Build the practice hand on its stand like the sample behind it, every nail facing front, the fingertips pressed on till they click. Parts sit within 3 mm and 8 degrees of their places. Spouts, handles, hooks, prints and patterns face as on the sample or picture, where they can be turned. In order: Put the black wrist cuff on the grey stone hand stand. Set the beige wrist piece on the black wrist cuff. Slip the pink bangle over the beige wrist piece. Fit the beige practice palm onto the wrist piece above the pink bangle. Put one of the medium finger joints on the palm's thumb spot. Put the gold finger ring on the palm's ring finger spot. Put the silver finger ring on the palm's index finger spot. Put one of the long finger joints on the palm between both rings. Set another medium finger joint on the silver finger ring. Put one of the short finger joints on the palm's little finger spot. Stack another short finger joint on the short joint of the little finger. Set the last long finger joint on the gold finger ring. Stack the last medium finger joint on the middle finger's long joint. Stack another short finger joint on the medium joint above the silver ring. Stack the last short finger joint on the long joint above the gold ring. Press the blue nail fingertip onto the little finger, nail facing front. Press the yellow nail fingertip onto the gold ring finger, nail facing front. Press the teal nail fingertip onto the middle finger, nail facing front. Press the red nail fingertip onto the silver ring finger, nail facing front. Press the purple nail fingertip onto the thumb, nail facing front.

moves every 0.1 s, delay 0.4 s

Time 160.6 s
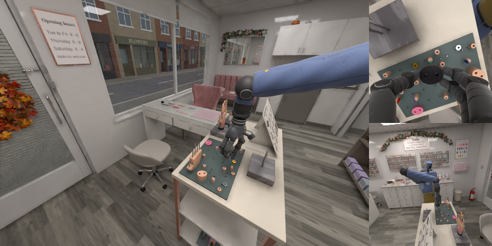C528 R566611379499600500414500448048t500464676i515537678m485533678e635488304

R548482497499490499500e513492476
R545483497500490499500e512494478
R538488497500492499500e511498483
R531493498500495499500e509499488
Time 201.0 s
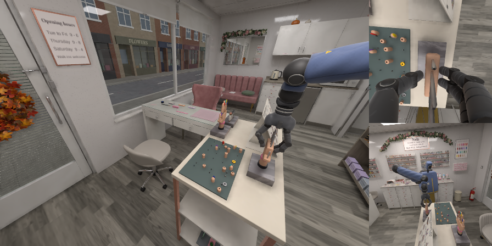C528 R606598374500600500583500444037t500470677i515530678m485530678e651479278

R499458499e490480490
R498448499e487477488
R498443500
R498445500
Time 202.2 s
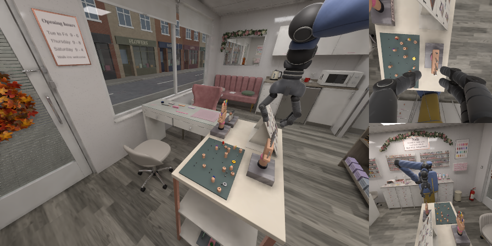C528 R600563376500600500582500443042t500467677i515532678m485532678e639463271

R458534512501507501500t500508498i500494499m500494499
R457534512501507500500t500503500i500497500m500498500
R457534513500507500500t500501500i500499500
R457534513500507501500t500505499i500496499m500496499
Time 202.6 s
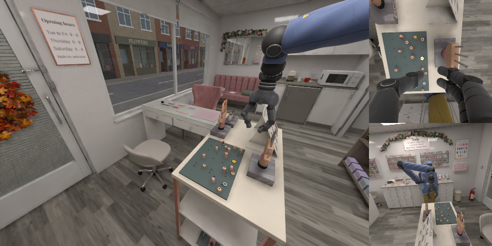C528 R581577382501600499575499434029t500474677i515525678m485526678e632468287

R458534513501507501500t500500501i500499500m500498500
R459533512501506500500t500503500i500498500m500498500e480521533
R458534512501507500500t500507498i500494499m500495499e477521533
R457534513501507500500t500498501i500500501m500500501
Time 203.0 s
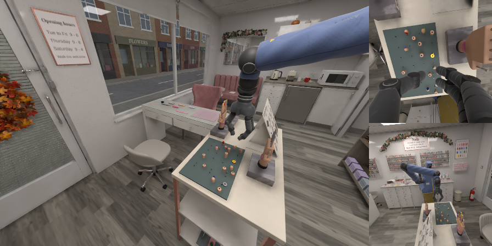C528 R566590387501600499569499428022t500478676i515522678m485523678e628474298

R459533513501507501500t500496501
R461532512501506501500i500503501m500502501
R465530510500505500500
R470525509500504500500
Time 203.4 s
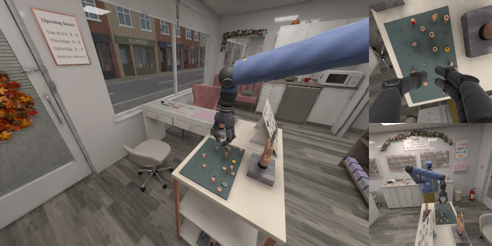C528 R549605393501600500561499421012t500484675i515518677m485519677e619482312

R479518505
R488512503
R494507501
R498503500501500500500
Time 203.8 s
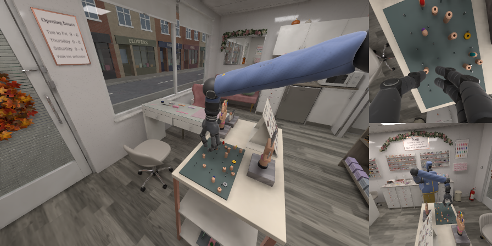C528 R533619398501600499554499416019t500478677i515520678m485520678e606495326

R499500499
hold
hold
hold
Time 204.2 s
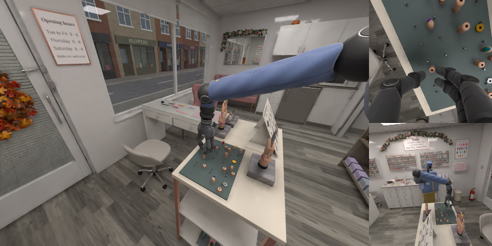C528 R530623399500600499554499416019t500478677i515520678m485521678e604497329

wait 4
R500509499e500506503
R500519499e501512506
R500522499e501515507
R499518499t500504500i500495500m500496500e501513506
R499510499t500505500m500495500e501509504
